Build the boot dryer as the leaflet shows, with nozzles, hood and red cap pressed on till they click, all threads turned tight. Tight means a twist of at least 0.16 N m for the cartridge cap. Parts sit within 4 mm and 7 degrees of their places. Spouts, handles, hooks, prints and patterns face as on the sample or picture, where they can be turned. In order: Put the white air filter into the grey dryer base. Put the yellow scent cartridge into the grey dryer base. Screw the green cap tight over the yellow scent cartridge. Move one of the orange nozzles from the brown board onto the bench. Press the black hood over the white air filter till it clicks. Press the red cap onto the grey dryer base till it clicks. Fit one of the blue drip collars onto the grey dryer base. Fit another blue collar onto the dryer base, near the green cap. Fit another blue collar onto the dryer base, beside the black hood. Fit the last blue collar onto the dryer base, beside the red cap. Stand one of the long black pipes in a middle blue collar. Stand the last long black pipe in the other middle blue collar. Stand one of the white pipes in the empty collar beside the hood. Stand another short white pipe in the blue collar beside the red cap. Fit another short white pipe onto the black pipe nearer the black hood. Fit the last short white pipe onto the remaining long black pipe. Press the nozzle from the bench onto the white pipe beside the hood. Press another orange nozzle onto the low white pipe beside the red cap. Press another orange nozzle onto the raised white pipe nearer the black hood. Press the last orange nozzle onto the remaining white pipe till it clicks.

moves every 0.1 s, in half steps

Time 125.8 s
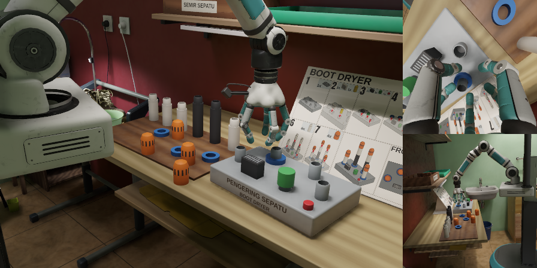C522 R539593486501600499584500554062t500462646i537488647m523532647r477532647l463488646e477459444

R412496551500520500500
R410502553500520500500
R409502552502520501500
R410506550502520501500
R410506550502520501500
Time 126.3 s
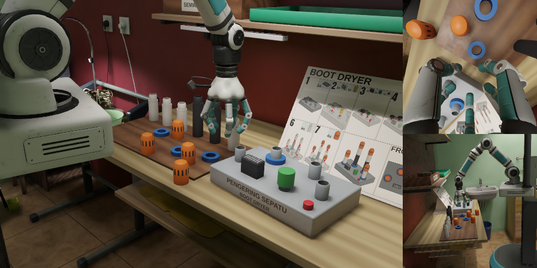C522 R517593499501600498592500539062t500462646i538488647m523532647r477532647l463488646e466455451

R410510550502520501500
R410512550502518501500
R411520546502518501500
R416530542502518501500
R429546532502518501500
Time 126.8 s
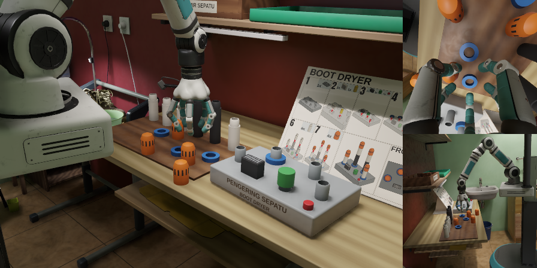C522 R491598513501600499598500521062t500462646i538488647m523532647r477532647l463488646e457456459

R444558518502514501500
R466554505502508501500
R484542498503504500500
R495522496
hold
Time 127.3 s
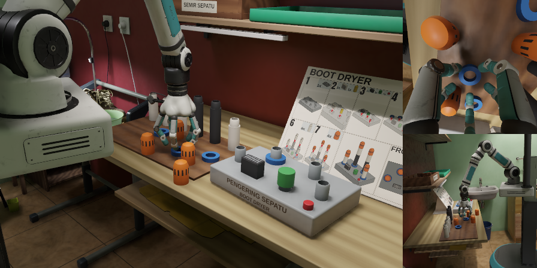C522 R483611516501600500599500513062t500462646i538488647m523532647r477532647l463488646e457462467

hold
hold
hold
R500510497
R501524496
R501528496500500503500
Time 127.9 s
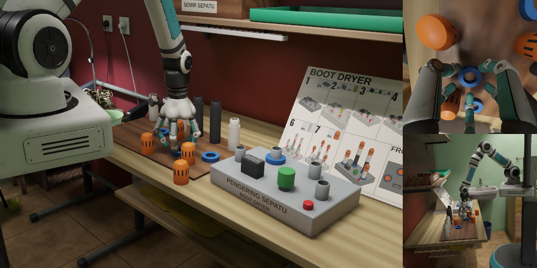C522 R483613516500600500599500513062t500462646i538488647m523532647r477532647l463488646e458464468

R500522497
R500512497
hold
hold
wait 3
R501498498
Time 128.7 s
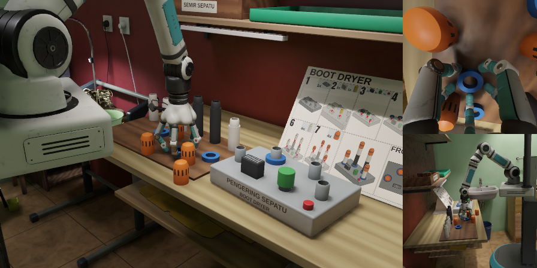C522 R483617515499600500599501513062t500462646i538488647m523532647r477532647l463488646e459466469

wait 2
R500498497
hold
Rt500502500i496501500m498497500r503497500l503501500
Rt500504500i494501500m497496500r503496500l504501500
R500500497i494502500m497496500r503495500l504501500
Rt500504501i494502500m497496500r503495500l504501501
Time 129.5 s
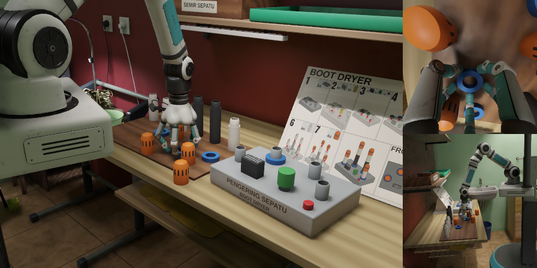C522 R483617515499600500599501513054t500465646i533489647m521528647r479528647l466489646e459466469

Rt500504501i494502500m497496500r503495500l504501501
Rt500505500i494502500m497496500r504495500l505501500
R500494497t500500499i499500499m500500499r501500499l506502499
R500488497t500503499i496501498m499497499r503497498l503501499
R500486497t500508498i490503496m495492497r506492496l508503497
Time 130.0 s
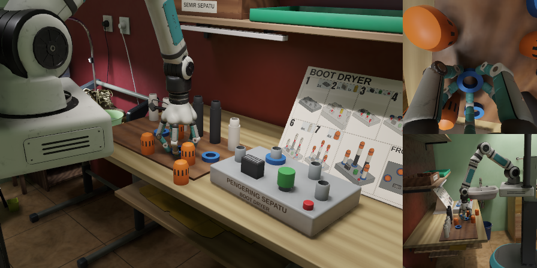C522 R483616515499600500599501513050t500467647i530490647m519527647r481527647l470490647e459466469

Rt500512496i484505493m491487494r509487494l513504494
Rt500513495i482506492m489485493r511484493l516505493
Rm490486493
hold
R498488499500502500500
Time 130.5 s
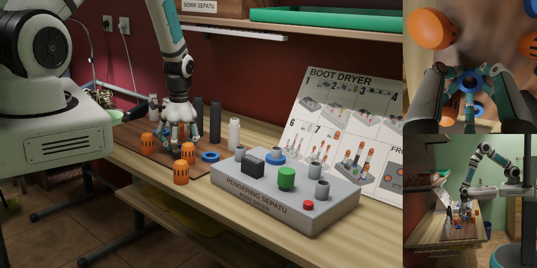C522 R483615515499600500599501513047t500468647i529491647m518526646r482525647l471491647e459465468

R498468499498508499500
R508444493498512499500
R525422484497516500500
R548422469499516502500
R570438453499514502500
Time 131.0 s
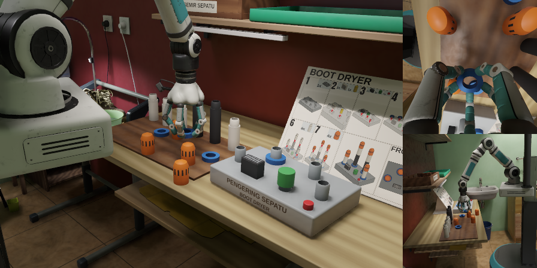C522 R491599511499600499600501501047t500468647i529491647m518526646r482525647l471491647e457457460

R584458441500512500500
R591470435498508499500
R590480433498508499500
R590484433500508500500
R590486433501506498500
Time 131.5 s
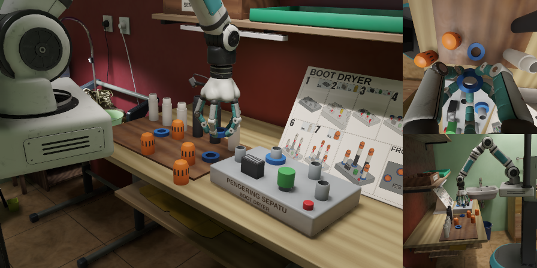C522 R515593494498600499600501493047t500468647i529491647m518526646r482525647l471491647e466454449

R592488431501506498500
R592490431498506499500
R592490431498506499500i484506493m492485494r510485493
R592492434501506498500
R592492434501506498500
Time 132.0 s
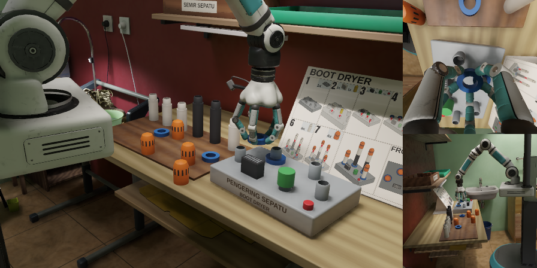C522 R540591477499600500599501488047t500468647i529491647m518525647r482525647l471491647e476456440

R592494431500506500500
R592494431498506499500
R590498433500506497500
R588504436501506498500
R574512445500506500500
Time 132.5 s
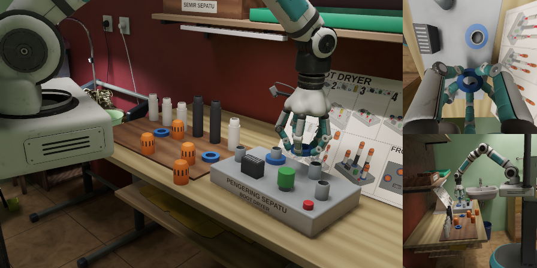C522 R562591461499600500598501483047t500468647i529491647m518525647r482525647l471491647e488464433

R553520460
R528516476500502497500
R510508490
Ri484507493m491485493r509484493
R497498500
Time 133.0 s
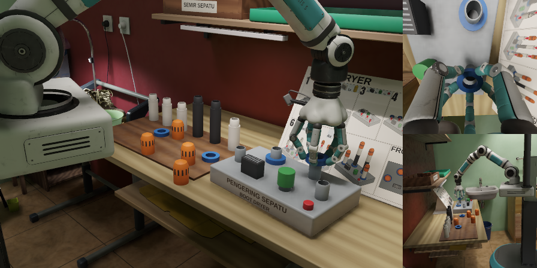C522 R570594455499600500598501481047t500468647i529491647m518525647r481525647l471491647e493469431

hold
hold
hold
R497498500
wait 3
R498506499
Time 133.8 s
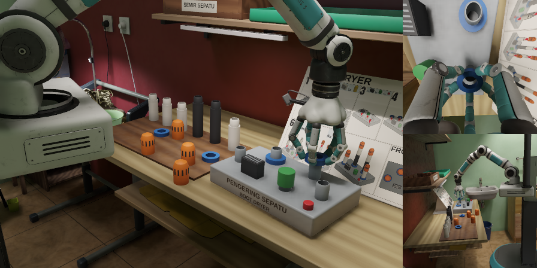C522 R570594456500600500598500481047t500468647i529491647m518526647r481525647l471490647e493468431

R500516500
R500524500
R500528500
R498530499i484506493r510485492l514506493
R498532499
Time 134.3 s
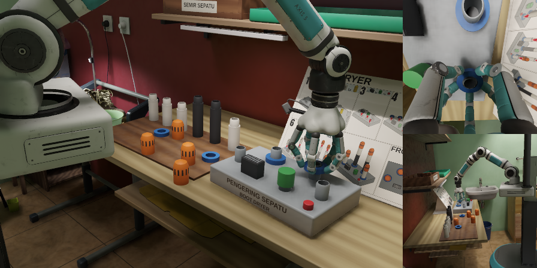C522 R570601456499600500598500481047t500468647i529491647m518526647r481525647l471490647e496472432

R498528499
R498520499
R498510499
hold
hold
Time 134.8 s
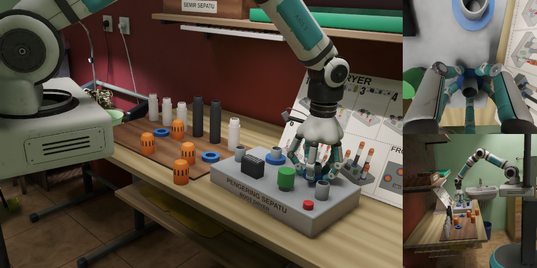C522 R570605456500600500598500481047t500468647i529491647m518526647r481525647l471491646e497475432

Rt500507498i492503497m496492497r505492497l507503497
R498498499t500499500i499500500m500499500r500499500l500500501
Ri501500500m500501500r500501500l499500500
hold
Rt500500499i501500499m500500499r500500499l500500499
Rt500499500m501500500r499500500l499500500
Rt500495500i505498500m503504500r497504500l495498500
R498494499t500493500i507498500m505506500r495506500l493498500
R497480498t500496500m504504500r497504500l495498500
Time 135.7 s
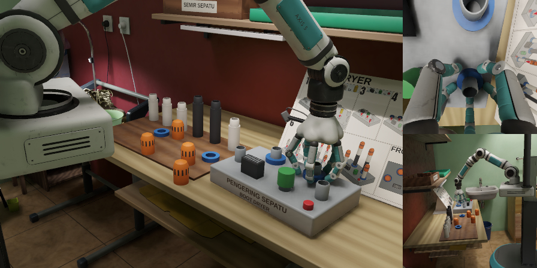C522 R570605456500600500598500481062t500461647i536488647m522531647r477531647l464489647e497475432

R494462498i503499500m502502500
R484446505
R471440518
R451450536m500499500
R432466551500502500500
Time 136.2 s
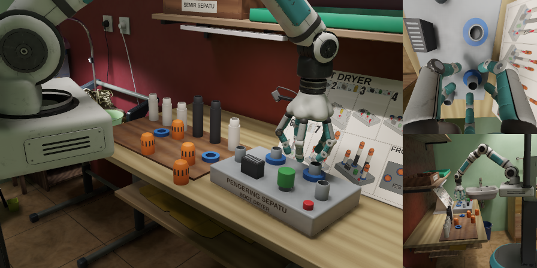C522 R562592461500600500598500481063t500461647i537488647m523532647r477532647l463488647e490465433

R422480561
R419490565
R420498567
R421502566
R421504566
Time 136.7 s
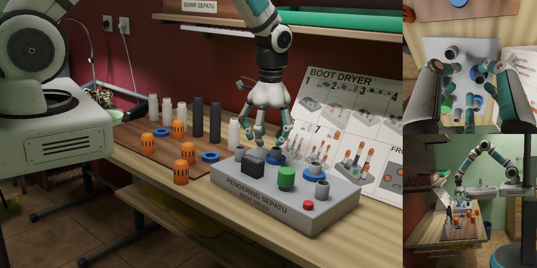C522 R540591479500600500598500480063t500461647i537488647m523531647r477532647l463488647e479458440

R419508565500502503500
R420514563
R422522561
R424534561
R428544556
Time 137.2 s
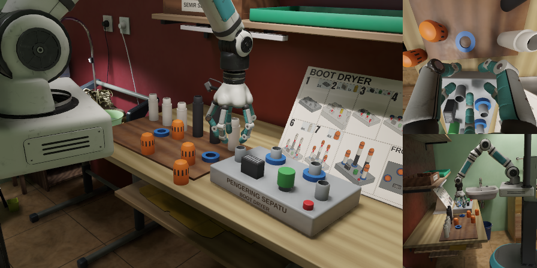C522 R521596495499600499598500479063t500461647i537488647m523531647r477532647l463488647e471458450

R436552549
R442554541503502500500
R458548529
R476536515
R489520504
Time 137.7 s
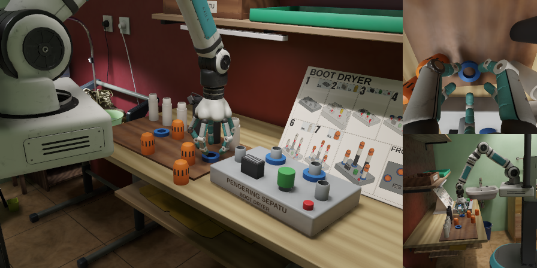C522 R509610505500600500598500478063t500461647i537488647m523531647r477532647l463488647e470464459

hold
R500498497
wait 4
R501498496
hold
hold
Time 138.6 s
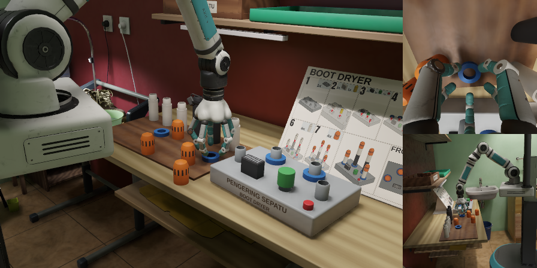C522 R508611505500600500598501478063t500461647i537488647m523531647r477532647l463488647e470464460

hold
R496510502
R493524502498498499500
R493528502
R494524501
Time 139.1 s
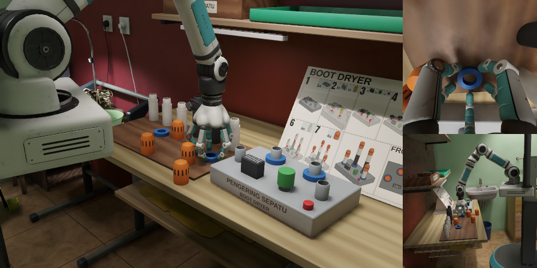C522 R507615506500600499598500479063t500461647i537488647m523531647r477532647l463488647e471467462

R497514498
hold
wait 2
Rt500505500i496501500m497497500r503496500l504501500
R500500497t500506500i495502500m496496500r504495500l505502500
Rt500506500i495502500m496495500r504495500l505502500
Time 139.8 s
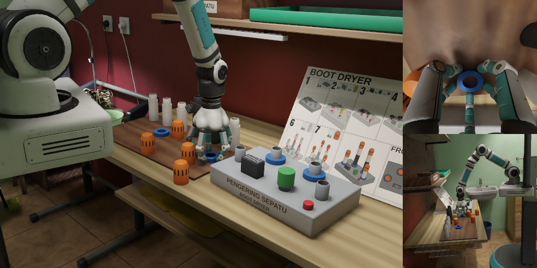C522 R507617506500600499598500479056t500465647i534489647m521529647r479529647l466489647e472469463

Rt500506500i495502500m496495500r504495500l505502500
R498492499t500506500i495501500m496495500r504495500l505502500
R498486499t500501499i495501500m500499499r504495499l505502500
R500488497t500503498i498500499m498496498r502497498l502501499
Rt500508497i493502497m494491496r505492496l507502497
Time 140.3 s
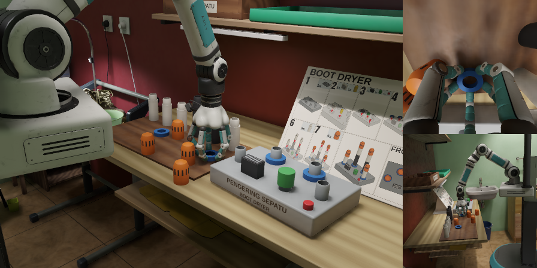C522 R507616506500600499598500479049t500467647i530490647m520527648r482526648l470490648e471468462

Rt500512496i487505494m490487494r508488494l513504494
Rt500514495i484506493m488485493r510485493l516505493
R501496498
R506484495m490484493
R516470489500498500500
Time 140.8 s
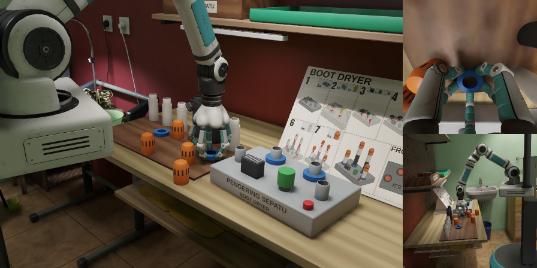C522 R508614505500600499598500479046t500469647i529491646m518526647r482525647l471490646e471467462

R525454476i485504494
R534440468500496500500
R540432457500494500500
R540432450500494500500
R538440443500494500500
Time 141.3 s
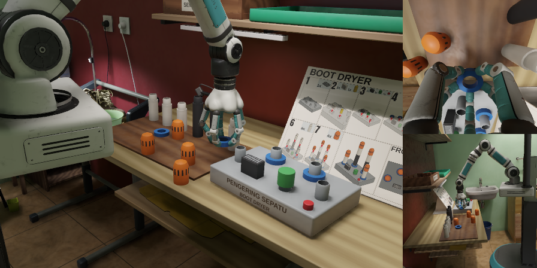C522 R517599497500600500599500483046t500469647i529491646m518526647r483525647l471490646e470458451

R537450438500494500500
R535468434500494500500
R531486436500494500500
R523502450l515506494
R514512465
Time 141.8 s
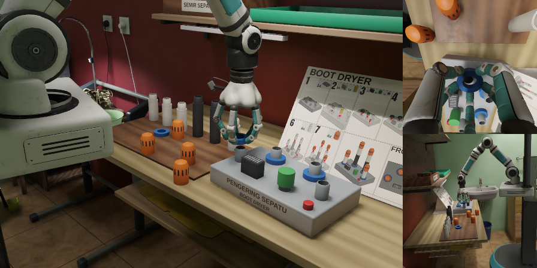C522 R525592482500600500599500488046t500469647i529491646m518526647r483525647l471490646e471453441

R506510482
hold
hold
hold
R498506499
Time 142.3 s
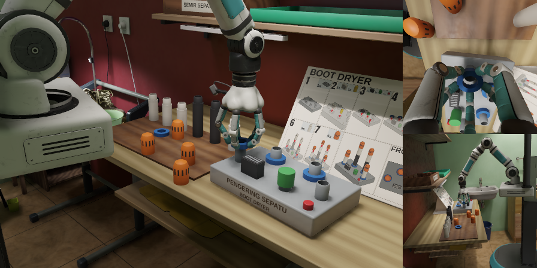C522 R526594479500600500599500488046t500469647i529491646m519526647r483525647l471490647e472454441

R498514499503500500500
R501522498
R500528497
R500532497
R500532497i485505493m491484492r509486493l514507493
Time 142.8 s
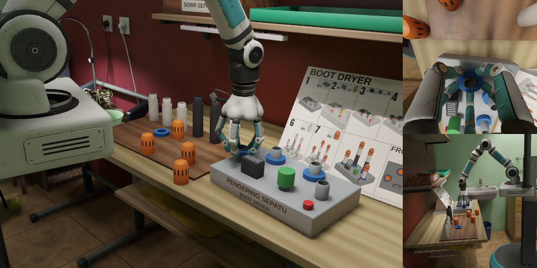C522 R526601479500600501599500488046t500469647i529491646m519526647r483525647l471490647e475457443

R500528497
R498520499
hold
R500500497
hold
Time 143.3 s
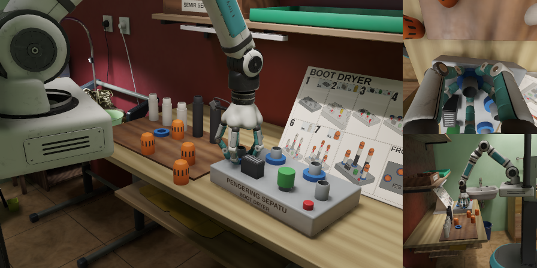C522 R526605479500600501599500488047t500469647i529491646m519526647r483525647l471491646e478460445

hold
Rt500510496i488504495m493488495r506489495l511504495
Rt500503499i496501499m498496499r502496499l504501499
Rt500499500i501500500m500501500r500501500l499500500
R498498499
Rt500499500m500500499r500501500
R500498497i501500500m501500500r499500500l499500500
Rt500497500i503499500m502502500r498502500l497499500
R500494497t500494499i507497499m504505499r495506499l493498499
R498478499i506498499m503504499r496505499l494498499
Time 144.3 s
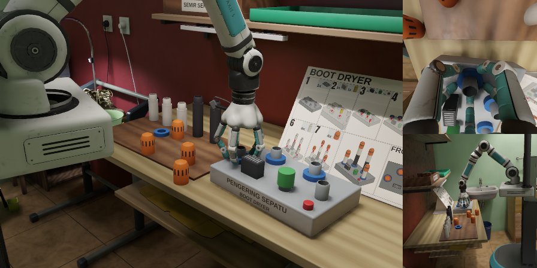C522 R526605479500600501599500488059t500463647i535489646m522531647r479530647l465489646e477459445

R495458504i503499500l496499500
R482444517498502499500m501500500
R470440533500506497500m500499500
R451452556501508498500
R435472574502508501500
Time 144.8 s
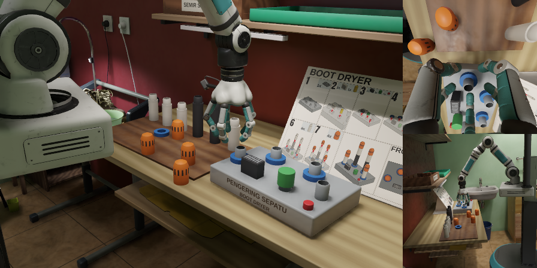C522 R518592489501600501599499484063t500461646i537488646m523531646r477532646l462488646e468452444

R425490581502508501500
R423496583502508501500
R423500580502508501500
R423504580503508500500
R423506583503508500500
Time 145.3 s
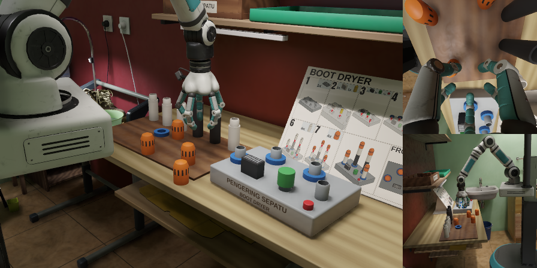C522 R500592509502600501597499477062t500461646i537488646m523531646r477532646l462488646e459453453

R423506583503508500500
R423506580503508500500
R423506580503508500500
R423510580502508501500
R425512581502508501500
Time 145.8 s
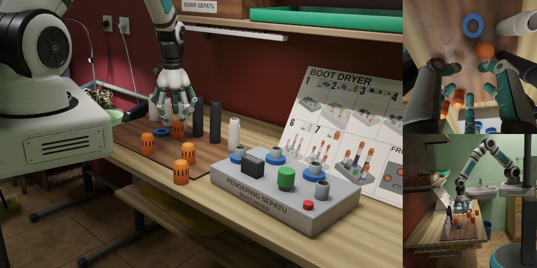C522 R477595534502600502595498469062t500461646i537488646m523531646r477532646l462488646e450458465

R426518582502510501500
R430526580502510501500
R445544571500512500500
R463556560500514500500
R483556540500512503500
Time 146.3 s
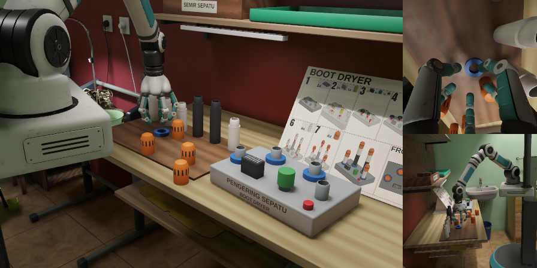C522 R463606553503600501591498458062t500461646i537488646m523531646r477532646l462488646e444471479

R498546519500508503500
R504524505
R503506500502502501500
hold
hold
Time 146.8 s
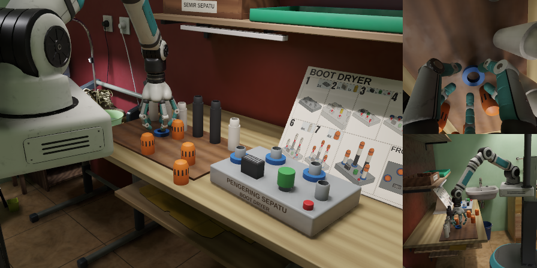C522 R463611555501600501589499455062t500461646i537488646m523531646r477532646l462488646e445477483

R504510498500502500500
R510522497499504502500
R511526498499504502500
R510522497500504500500
R504512498
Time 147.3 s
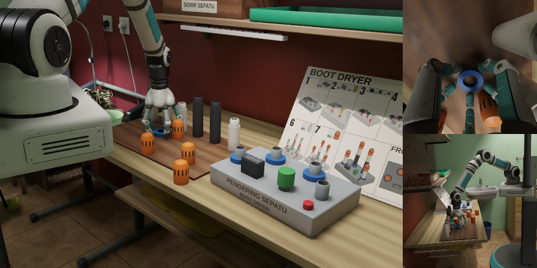C522 R465616555500600500588500453062t500461646i537488646m523531646r477532646l462488646e447481485

hold
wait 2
Rt500503500i497501500m498498500r501497500l503501500
R500500497t500504500i496501500m497497500r502496500l504501500
Rt500504500i496501500m497497500l504501500
Rt500504500i496501500m497496500r503496500l504501500
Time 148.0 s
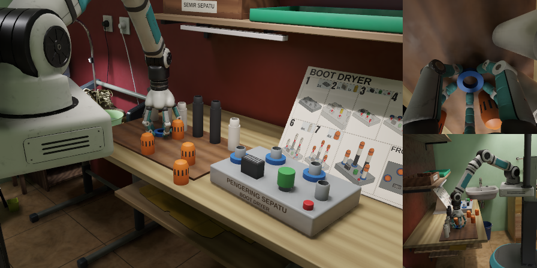C522 R465617555501600500588500453055t500464646i534489646m521529646r479529646l466489646e447481485

Rt500504500i496501500m497496500r503496500l504501500
R498496499t500504500i496502500m497496500r503496500l504501500
R498490499t500504500i500501500m497496500r500501500l504501500
R498486499t500499500i501500500m501500500r500501500l505501500
R500488497t500502499i495502498m497496498r504495498l504501498
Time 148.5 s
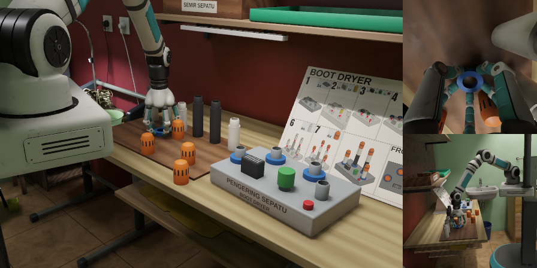C522 R465616555501600500588500453050t500468647i532489647m519526647r480528647l470490647e447481485

Rt500507497i488504496m493491495r507490496l509503496
Rt500511496i483506493m490486493r510486494l513505494
Rt500511496r510487494l514505494
R498494499
R487482498l514504494
R478464493498498499500
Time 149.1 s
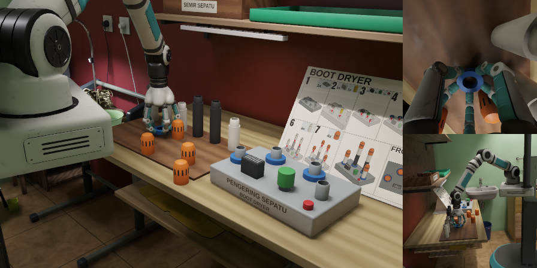C522 R464614555501600500588500453046t500469646i530490646m518525646r481525646l471491646e446479484

R480444477500498497500r511488494
R493434460500502497500
R517436438500506497500
R541448421498508499500
R560462413499508502500
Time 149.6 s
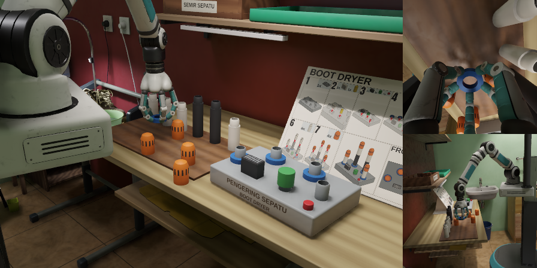C522 R464601545503600500587497451046t500469646i530490646m518525646r481525646l471491646e445464473

R570474413499510502500
R573482415498510499500
R573486415498510499500
R573490415499510502500
R575490416499510502500
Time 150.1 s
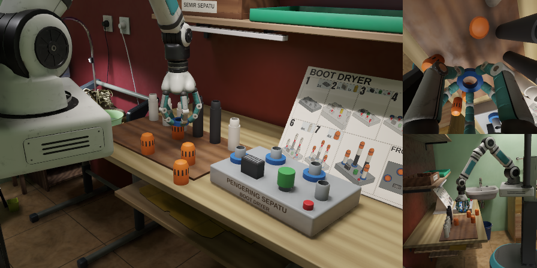C522 R486595520502600499582498443046t500469646i530490646m518525646r481525646l471491646e454456461

R578490416498510499500
R576490415498508499500
R573492415500508500500
R575492416500510500500
R576492415498510499500r512489494l514503494
